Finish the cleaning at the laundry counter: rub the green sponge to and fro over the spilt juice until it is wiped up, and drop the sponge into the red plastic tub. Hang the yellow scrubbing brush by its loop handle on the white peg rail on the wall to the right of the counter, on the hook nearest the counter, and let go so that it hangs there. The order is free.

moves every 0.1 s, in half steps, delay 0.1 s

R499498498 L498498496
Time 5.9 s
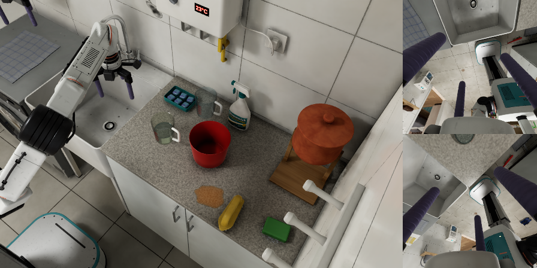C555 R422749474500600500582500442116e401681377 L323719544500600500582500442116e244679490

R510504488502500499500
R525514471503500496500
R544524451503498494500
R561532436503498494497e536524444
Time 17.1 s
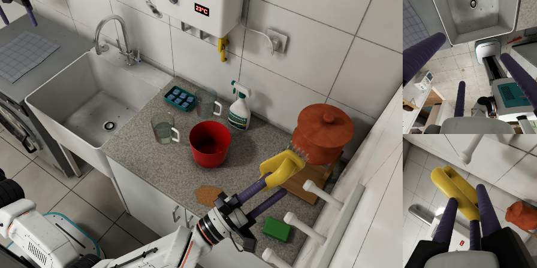C555 R543670336579461547560536429039e418758308 L323719543500600500582500442116e244680490

R536500474503500501500
R538502473
R536502474
R532500474
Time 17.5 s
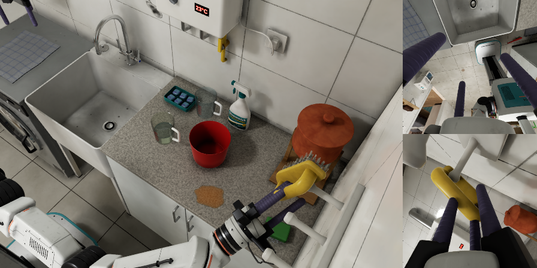C555 R553671331579460547560537430039e421750312 L323719543500600500582500442116e244680490

R532502474
R523506479
R511514487
R503512494
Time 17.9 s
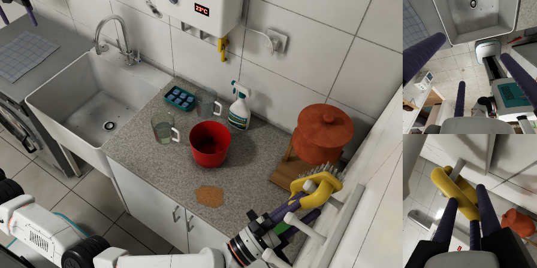C555 R559673326579460546560537429039e422743315 L323719543500600500582500442116e244680490

hold
hold
R495500498501500502539
R495502498
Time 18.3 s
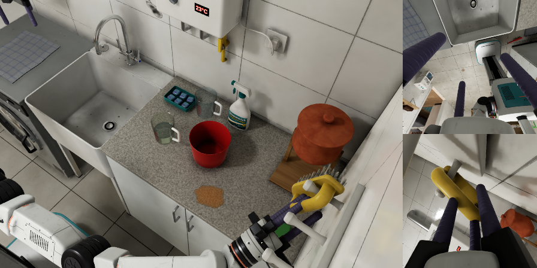C555 R559674326579461546560538429039e422743315 L323719543500600500582500442116e244680490

R495502498500500500500
R492504498
R484516495
R475536491
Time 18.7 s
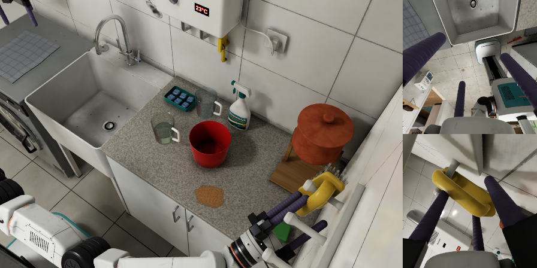C555 R558676325579461546560538429078e422746314 L323719543500600500582500442116e244680490

R469554485
R467564486
R465578498
R464586510500500500500
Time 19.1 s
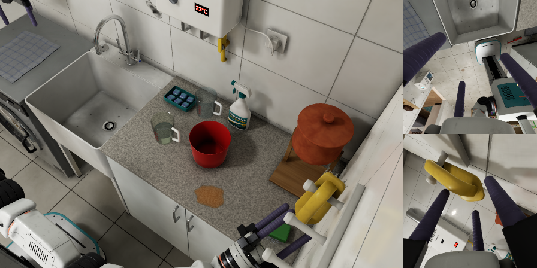C555 R552692323580461546559538429078e416764306 L323719543500600500582500442116e244680490

R473592521505502504500
R480594531510506510505
R489578531512508514500
R497558524511508512500e477518483
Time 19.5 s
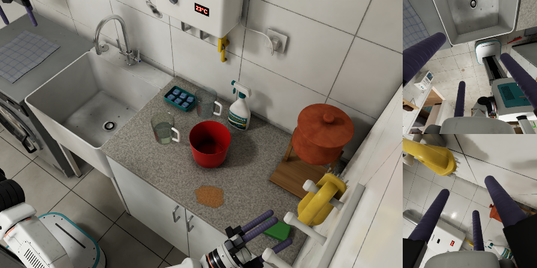C555 R548710328584463540554545429083e408776301 L323719543500600500582500442116e244680490

R498548522511506512500e484506486
R498542517511506512503e482490480
R498528513506504508500e487478480
R497516511505504504500e494476485
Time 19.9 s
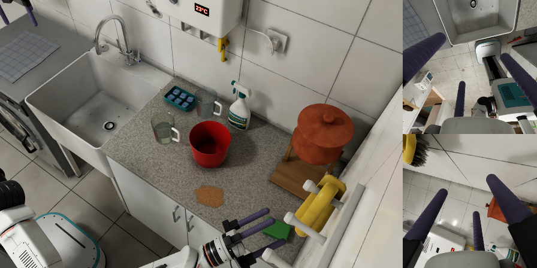C555 R549721333589468533546555431086e402777296 L323719543500600500582500442116e244679490

R498512508505504504500e494472485
R498510508505502504500e493464483
R498512508505502504500e494460485
R498514508505504504500
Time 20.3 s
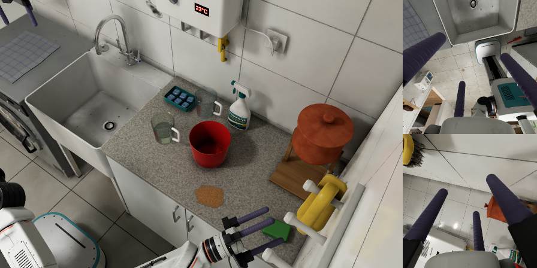C555 R549725335591470530542560432086e399768291 L323719543500600500582500442116e244680490

R497514506505504504500
R497514506505502504500
R498514508505502504500
R498516508505504504503
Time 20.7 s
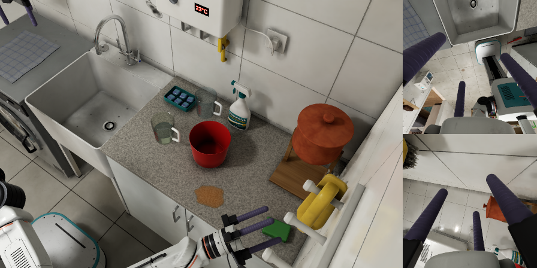C555 R550729337592472526539564433086e398762289 L323719543500600500582500442116e244680490

R500534516510506510500e505478502
R501556527516510517500e510482506
R502570533517514518504e515484510
R504580537518514522500
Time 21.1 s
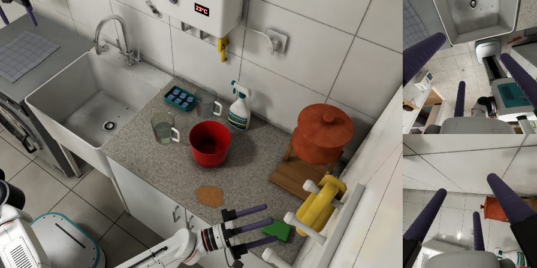C555 R551741342596479517527574438093e400758290 L323719543500600500582500442116e244680490

R503586539522516524503
R501592540522516524500
R501592540522516524503
R501588540522516524500
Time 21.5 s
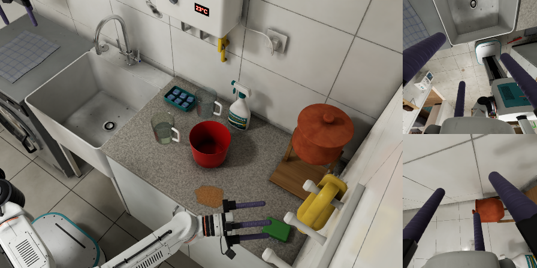C555 R552762351600496503505587450099e406755295 L323719543500600500582500442116e244680490

R501588540523516526504
R499588541523516526500
R500590543522516524503
R499590541522516524500
